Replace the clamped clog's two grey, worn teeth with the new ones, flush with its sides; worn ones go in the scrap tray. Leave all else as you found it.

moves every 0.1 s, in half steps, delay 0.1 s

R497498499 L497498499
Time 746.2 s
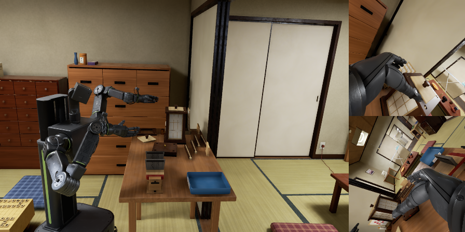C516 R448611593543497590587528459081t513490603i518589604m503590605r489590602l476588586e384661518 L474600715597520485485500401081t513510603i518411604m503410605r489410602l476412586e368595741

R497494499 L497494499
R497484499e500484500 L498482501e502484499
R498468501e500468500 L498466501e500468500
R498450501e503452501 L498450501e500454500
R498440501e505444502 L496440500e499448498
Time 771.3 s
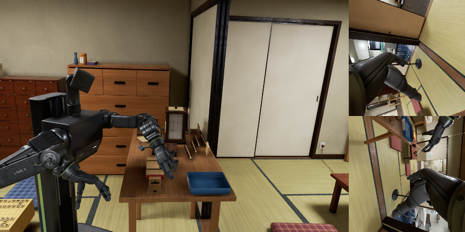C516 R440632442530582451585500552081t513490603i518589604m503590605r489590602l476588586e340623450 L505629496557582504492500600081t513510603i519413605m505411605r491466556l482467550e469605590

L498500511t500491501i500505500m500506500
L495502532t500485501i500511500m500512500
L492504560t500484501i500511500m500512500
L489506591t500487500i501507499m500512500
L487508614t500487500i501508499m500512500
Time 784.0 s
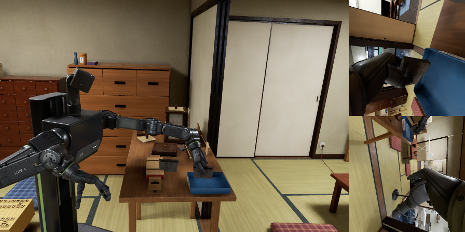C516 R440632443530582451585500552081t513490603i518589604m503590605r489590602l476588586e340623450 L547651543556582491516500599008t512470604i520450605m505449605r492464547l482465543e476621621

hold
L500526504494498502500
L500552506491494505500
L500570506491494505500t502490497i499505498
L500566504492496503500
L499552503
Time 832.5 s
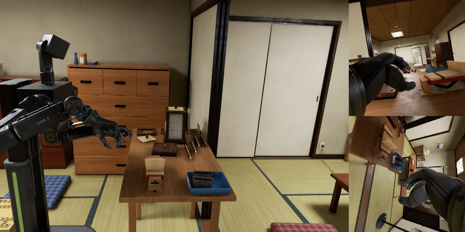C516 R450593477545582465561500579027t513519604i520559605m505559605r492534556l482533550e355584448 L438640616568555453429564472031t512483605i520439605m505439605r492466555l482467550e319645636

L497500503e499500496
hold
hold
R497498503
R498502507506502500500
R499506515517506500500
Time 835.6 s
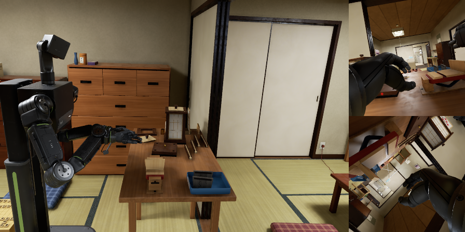C516 R460624564589504455545511589027t513519604i520559605m505559605r492534556l482533550e390635495 L437640616569556453429564471031t512483605i520439605m505439605r492466555l482467550e318645636

R460530541528502524500e524494523
R475518524516502515500e516496513
R487508511
hold
hold
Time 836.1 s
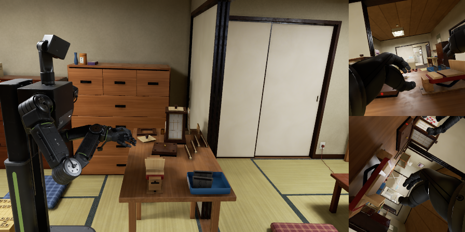C516 R452632573585529456546500589027t513519604i520559605m505559605r492534556l482533550e395634500 L437640616569556453429564472031t512483605i520439605m505439605r492466555l482467550e318645636

hold
hold
hold
R499500496
hold
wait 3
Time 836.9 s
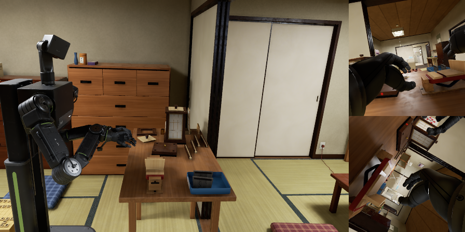C516 R452632572585529456546500589027t513519604i520559605m505559605r492534556l482533550e395634499 L437640616569556453429564472031t512483605i520439605m505439605r492466555l482467550e318645636

B500502500
B502507500
B504514501
B506521502
B508529502
B511536502
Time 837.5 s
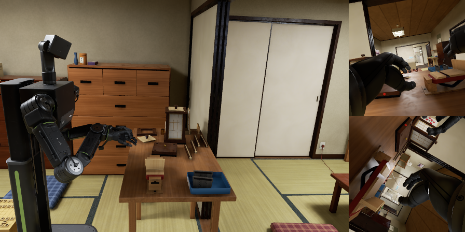C516 R453632577585529457545500589027t513519604i520559605m505559605r492534556l482533550e396634505 L438640621569556454429564471031t512483605i520439605m505439605r492466555l482467550e319645641

B512543503
B514549503
B515554503
B516558504
B517562504
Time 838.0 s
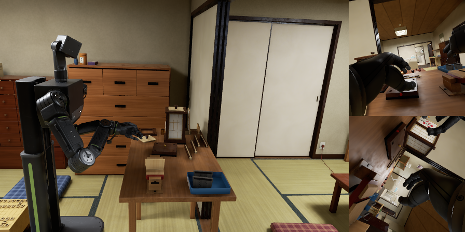C516 R459632603586529457544500590027t513519604i520559605m505559605r492534556l482533550e402634529 L443640646569556454429564471031t512483605i520439605m505439605r492466555l482467550e324645664

B519566504
B519569504
B519570505
B520571505
B520571505
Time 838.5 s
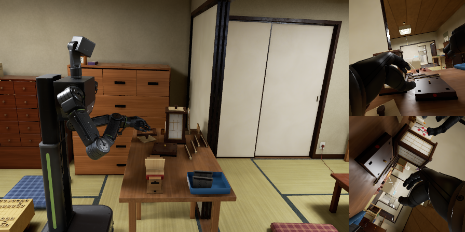C516 R466632640586529459543500590027t513519604i520559605m505559605r492534556l482533550e411634566 L450640684570556455429564470031t512483605i520439605m505439605r492466555l482467550e330645700

B519570504
B519568504
B519566504
B518563504
B516559504
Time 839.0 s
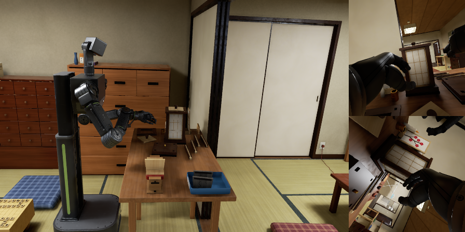C516 R474632680587529460542500591027t513519604i520559605m505559605r492534556l482533550e419634604 L457640723571556456430564468031t512483605i520439605m505439605r492466555l482467550e337645737

B515554504
B514548503
B512542503
B510536502
B508530502
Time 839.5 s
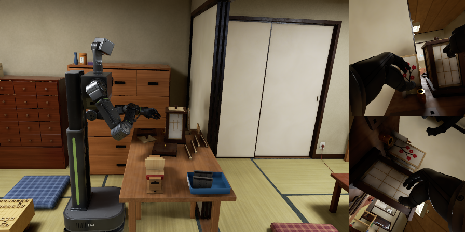C516 R479632710587529461540500591027t513519604i520559605m505559605r492534556l482533550e425634633 L462640753571556457430564467031t512483605i520439605m505439605r492466555l482467550e341645765

R497498497 B506523501
B504515501
B502507501
hold
B500501500
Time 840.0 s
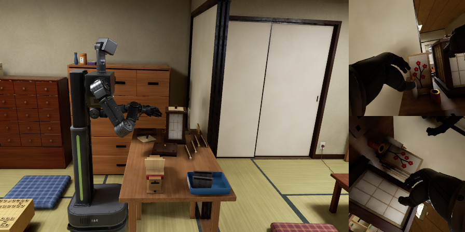C516 R480632722588529462540500592027t513519604i520559605m505559605r492534556l482533550e428634644 L463640764571556458430564467031t512483605i520439605m505439605r492466555l482467550e343645775

hold
B501503500
B502504500
B502505500
B501506500
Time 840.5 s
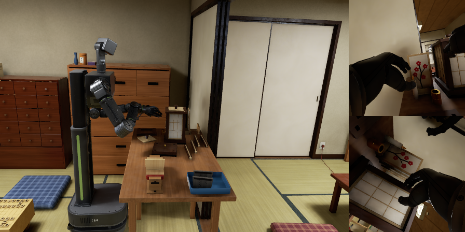C516 R481632722588529462540500592027t513519604i520559605m505559605r492534556l482533550e428634646 L463640765571556458431564467031t512483605i520439605m505439605r492466555l482467550e343645777

B501506501
B502507501
B503508501
B503509500
B502509500
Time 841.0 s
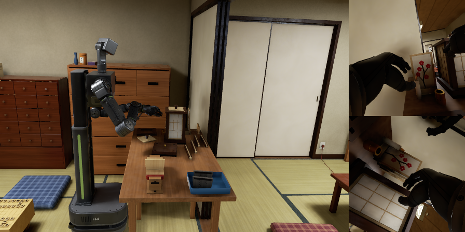C516 R481632726588529462540500592027t513519604i520559605m505559605r492534556l482533550e429634649 L464640769572556458431564467031t512483605i520439605m505439605r492466555l482467550e343645780

B502509500
B503509501
B503510501
B503510501
B503511500
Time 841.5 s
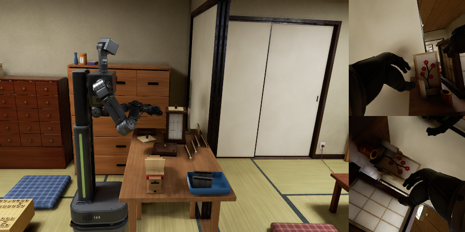C516 R482632731588529462540500592027t513519604i520559605m505559605r492534556l482533550e430634654 L464640774572556458431564467031t512483605i520439605m505439605r492466555l482467550e344645785

B503511501
B503511501
B503510501
B503510500
B503510500
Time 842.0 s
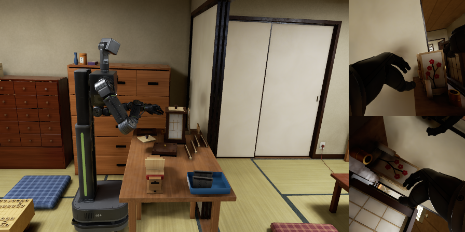C516 R483632737588529462539500592027t513519604i520559605m505559605r492534556l482533550e431634660 L465640780572556458431564467031t512483605i520439605m505439605r492466555l482467550e345645791

B503510501
B503510501
B502509501
B502509500
B502508500
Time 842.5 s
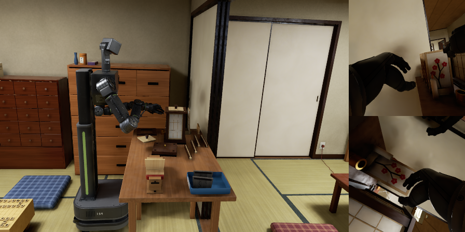C516 R484632743588529462539500592027t513519604i520559605m505559605r492534556l482533550e432634666 L466640786572556458431564466031t512483605i520439605m505439605r492466555l482467550e346645796

B502507500
B502506501
B502506501
B502505500
B501504500
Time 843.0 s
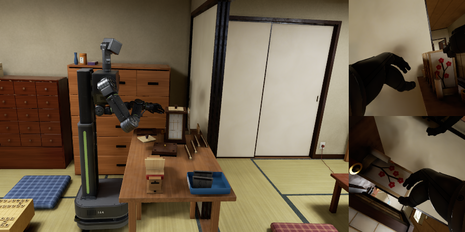C516 R484632747588529463539500592027t513519604i520559605m505559605r492534556l482533550e432634670 L467640789572556459431564466031t512483605i520439605m505439605r492466555l482467550e346645800

B501504500
hold
hold
hold
hold
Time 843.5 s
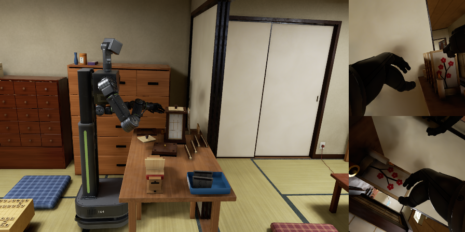C516 R485632749588529463539500592027t513519604i520559605m505559605r492534556l482533550e433634671 L467640791572556458431564466031t512483605i520439605m505439605r492466555l482467550e346645802

hold
hold
hold
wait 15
B500502500
B500503500
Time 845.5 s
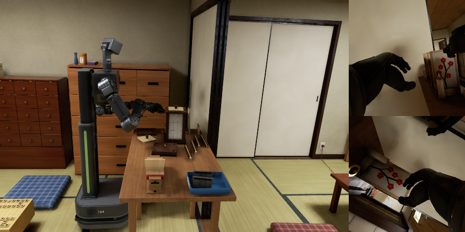C516 R485632748588529463539500592027t513519604i520559605m505559605r492534556l482533550e433634671 L467640791572556459431564466031t512483605i520439605m505439605r492466555l482467550e346645802

hold
hold
hold
hold
hold
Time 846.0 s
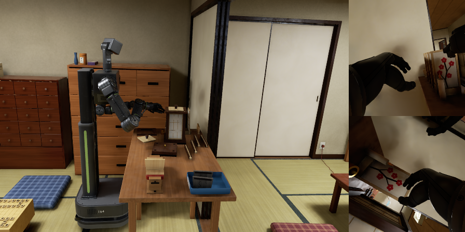C516 R485632749588529463539500592027t513519604i520559605m505559605r492534556l482533550e433634672 L467640792572556459431564466031t512483605i520439605m505439605r492466555l482467550e346645802

hold
hold
hold
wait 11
B500501500
B500502500
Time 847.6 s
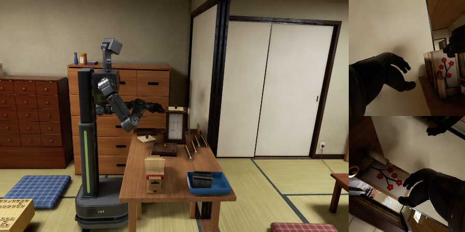C516 R485632749588529463539500592027t513519604i520559605m505559605r492534556l482533550e433634672 L467640792572556459431564466031t512483605i520439605m505439605r492466555l482467550e346645802

hold
hold
hold
hold
hold
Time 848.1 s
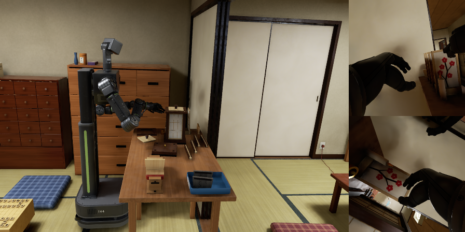C516 R485632750588529463539500592027t513519604i520559605m505559605r492534556l482533550e433634673 L467640792572556459431564466031t512483605i520439605m505439605r492466555l482467550e346645803

hold
hold
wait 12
B496500500
B485500500
B470500500
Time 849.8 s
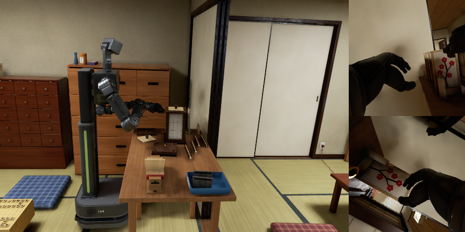C516 R484632750588529463539500592027t513519604i520559605m505559605r492534556l482533550e432634672 L466640792572556459431564466031t512483605i520439605m505439605r492466555l482467550e346645803

B458500500
B457500500
B466500500
B482500500
B496505500
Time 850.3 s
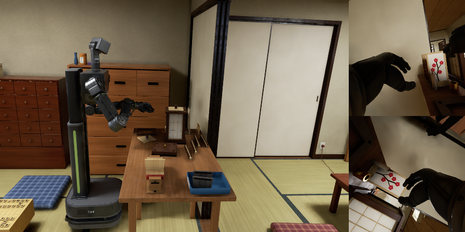C516 R463631747588528463539500592027t513519604i520559605m505559605r492534556l482533550e414634670 L445639790572555459431565466031t512483605i520439605m505439605r492466555l482467550e327645801

B503515501
B503527502
B502539503
B502549504
B502557504
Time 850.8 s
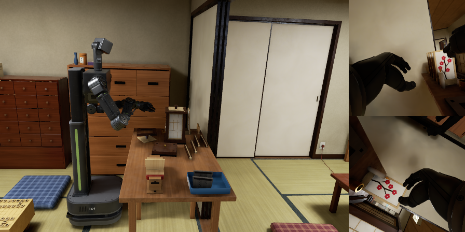C516 R464632760588529463538500592027t513519604i520559605m505559605r492534556l482533550e413634681 L446640803572556459431564466031t512483605i520439605m505439605r492466555l482467550e326645811

B502561504
B503564505
B503564505
B503562505
B502557504
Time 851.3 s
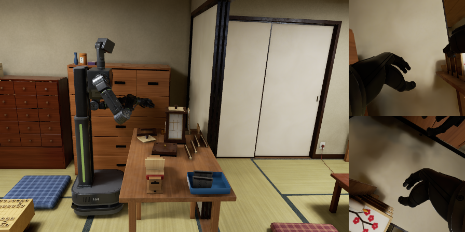C516 R461632796589529465537500593027t513519604i520559605m505559605r492534556l482533550e411634714 L442640838573556460432564465031t512483605i520439605m505439605r492466555l482467550e322645842

B502550504
B502541503
B502529502
B501517501
hold
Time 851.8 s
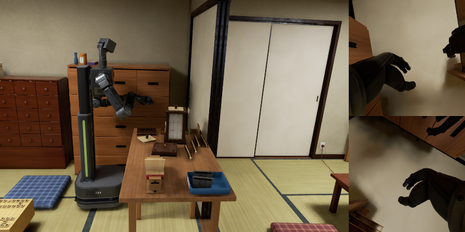C516 R459632820589529466536501593027t513519604i520559605m505559605r492534556l482533550e409634739 L439640862573556461432564464031t512483605i520439605m505439605r492466555l482467550e319645866

B502501500
B504501500
B506503500
B507505501
B508505501
